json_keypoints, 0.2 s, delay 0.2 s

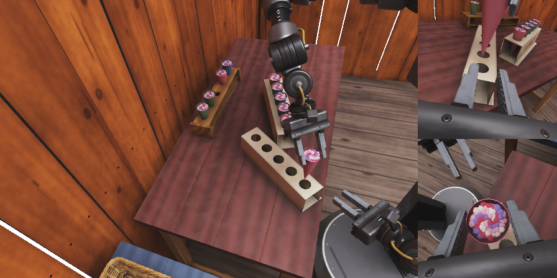R 378 -121 241, -4 59 -80, 100 8 0, 50. L 333 -14 169, 33 -92 -21, -94 -33 -1, 24. Base. Camera 684 295 899, -5 -66 -75, -97 22 -12
{"right": {"points": [383.0, -192.6, 337.0, 342.6, -124.0, 240.6, 412.8, -118.6, 240.7]}, "left": {"points": [293.6, 96.8, 194.2, 312.2, -21.2, 169.0, 354.1, -6.4, 169.7]}, "base": [0.0, 0.0, 0.000]}

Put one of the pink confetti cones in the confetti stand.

{"right": {"points": [383.3, -195.6, 331.1, 344.1, -126.5, 234.8, 412.6, -121.4, 235.0]}, "left": {"points": [292.9, 95.0, 194.5, 311.5, -22.9, 169.2, 353.4, -8.1, 170.0]}}
